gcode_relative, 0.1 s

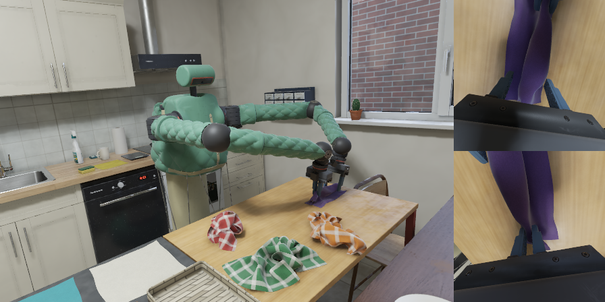R 746 196 173, -14 0 -99, 99 0 -14, 12. L 744 329 164, -7 -31 -95, -100 2 7, 64. Base. Camera 1498 -898 707, -77 60 -23, 63 78 -8

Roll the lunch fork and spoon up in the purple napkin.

T1 G91 G1 X0.0 Y0.0 Z0.0 A0.0 B0.0 C0.0 S6.3
T2 G91 G1 X-0.2 Y-1.0 Z-2.8
